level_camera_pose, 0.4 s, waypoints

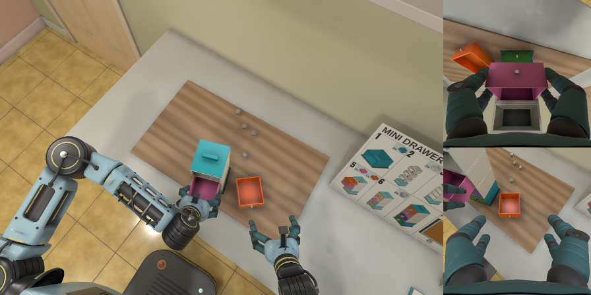R 139 818 79, -7 73 68, 99 0 11, 97, tips 18 -57 131, 19 56 131, -19 56 131, -19 -57 131. L -66 863 171, 14 85 51, -96 0 27, 78, tips 19 47 131, 19 -48 132, -19 -48 131, -19 47 131. Base. Camera 1855, 0 93 36, 100 0 0
R535704270493573568599500511097t500500500i500500500m500500500r500500500 L484716293514585551404500527078t500500500i500500500m500500500r500500500 B500500500

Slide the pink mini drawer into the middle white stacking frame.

L485716299515585551404501527064t500484500i500525499m500525499r500476498
